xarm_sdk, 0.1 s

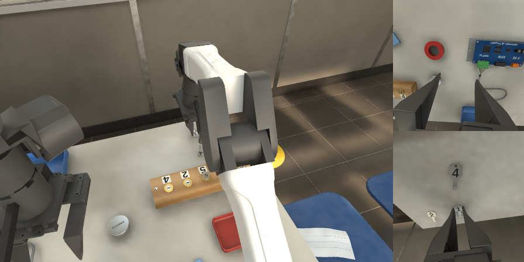R 586 -295 13, 29 4 -95, -12 99 0, 17. L 268 -5 107, 0 -1 -100, 5 100 -1, 75. Camera 84 -195 492, 72 -15 -68, -22 -97 -2
right.set_servo_cartesian([585.9, -295.2, 13.3, -179.9, 17.3, -172.8])
right.set_gripper_position(192)
left.set_servo_cartesian([267.9, -5.2, 107.3, -179.5, 0.3, 177.4])
left.set_gripper_position(850)

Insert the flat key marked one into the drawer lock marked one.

right.set_servo_cartesian([578.1, -297.9, 14.7, -180.1, 16.0, -173.1])
right.set_gripper_position(171)
left.set_servo_cartesian([267.8, -5.3, 107.3, -179.6, 0.3, 177.4])
